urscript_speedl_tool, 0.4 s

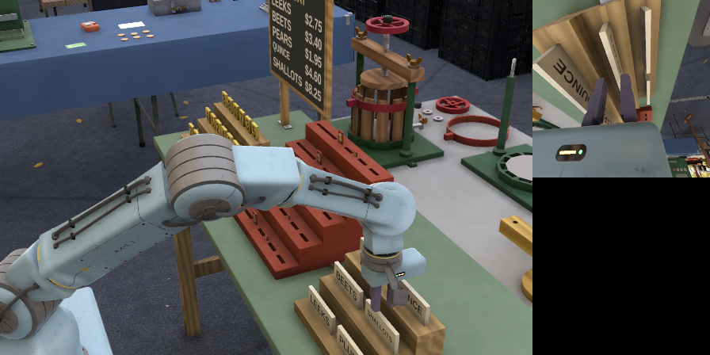R 175 751 902, 0 100 -1, -93 0 -36, 20. Base. Camera 893, -1 48 88, 100 3 0

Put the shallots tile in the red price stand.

speedl(in_tool([-0.001, -0.004, 0.029, 0.00, 0.00, 0.00]), a=5)
rq_move(184)
set_base([0.000, 0.000, 0.000])
